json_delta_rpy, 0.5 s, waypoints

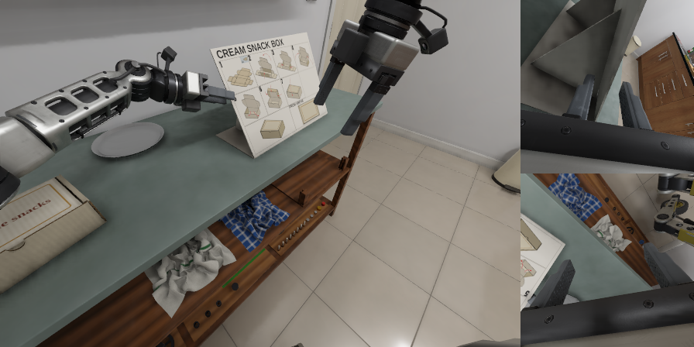R 417 -224 212, 9 26 -96, -99 -4 -10, 90. L 659 -53 161, 32 -88 -35, -73 -46 50, 33. Base. Camera 121 -19 366, 72 -17 -67, -23 -97 0

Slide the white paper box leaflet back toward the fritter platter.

{"right": {"position": {"x": 0.0, "y": -0.1, "z": -0.1}}, "left": {"position": {"x": 10.4, "y": -28.9, "z": -11.6}, "rotation": {"roll": 0.0, "pitch": -0.1, "yaw": 0.2}, "grip": 0.22}}
